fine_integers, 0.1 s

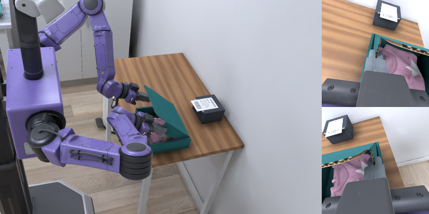R 515 -104 133, 89 -1 -46, -2 -100 -3, 2. L 509 99 128, 89 4 -45, 8 -99 7, 2. Base. Camera 94 -995 1151, 30 68 -67, 95 -29 13
51497,-10446,13322,-26676,518,-16323,216,50880,9855,12817,26554,1663,16297,215,0,0,0

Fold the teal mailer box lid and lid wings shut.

50988,-10295,12431,-26070,517,-17239,296,50448,9796,11827,25941,1641,17204,298,-2,0,1
